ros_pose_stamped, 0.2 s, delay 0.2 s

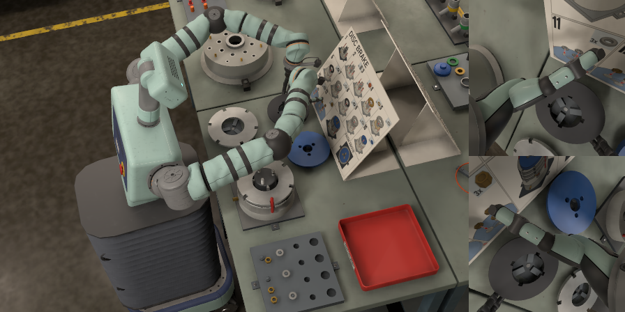R 550 71 936, -3 70 -71, -27 -69 -67, 81, tips 101 3 42, 18 101 99, 3 102 102. L 565 132 937, -36 -60 -71, -9 -74 67, 81, tips 101 -4 42, 18 -100 99, 3 -102 102. Base. Camera 66 -1219 2545, 12 58 -80, 95 -29 -7
right_pose: {position: {x: 0.5499, y: 0.0708, z: 0.9362}, orientation: {x: -0.917, y: 0.120, z: 0.066, w: 0.374}}
right_gripper: {position: 0.0806}
right_thumb: {thumb_x: 0.1008, thumb_y: 0.0033, thumb_z: 0.0424}
right_index: {index_x: 0.0182, index_y: 0.1006, index_z: 0.0988}
right_middle: {middle_x: 0.0030, middle_y: 0.1016, middle_z: 0.1020}
left_pose: {position: {x: 0.5648, y: 0.1319, z: 0.9371}, orientation: {x: 0.918, y: -0.109, z: -0.156, w: 0.347}}
left_gripper: {position: 0.0806}
left_thumb: {thumb_x: 0.1008, thumb_y: -0.0035, thumb_z: 0.0423}
left_index: {index_x: 0.0180, index_y: -0.1004, index_z: 0.0989}
left_middle: {middle_x: 0.0027, middle_y: -0.1017, middle_z: 0.1019}
base: {forward: 0.0000, left: 0.0000, turn_left: 0.000}

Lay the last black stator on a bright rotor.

right_pose: {position: {x: 0.5514, y: 0.0789, z: 0.9379}, orientation: {x: -0.913, y: 0.118, z: 0.064, w: 0.386}}
right_gripper: {position: 0.0706}
right_thumb: {thumb_x: 0.1004, thumb_y: 0.0031, thumb_z: 0.0430}
right_index: {index_x: 0.0189, index_y: 0.0856, index_z: 0.1051}
right_middle: {middle_x: 0.0039, middle_y: 0.0848, middle_z: 0.1069}
left_pose: {position: {x: 0.5625, y: 0.1242, z: 0.9385}, orientation: {x: 0.913, y: -0.111, z: -0.158, w: 0.358}}
left_gripper: {position: 0.0699}
left_thumb: {thumb_x: 0.1010, thumb_y: -0.0037, thumb_z: 0.0421}
left_index: {index_x: 0.0188, index_y: -0.0839, index_z: 0.1059}
left_middle: {middle_x: 0.0032, middle_y: -0.0847, middle_z: 0.1064}
base: {forward: 0.0000, left: 0.0001, turn_left: 0.000}
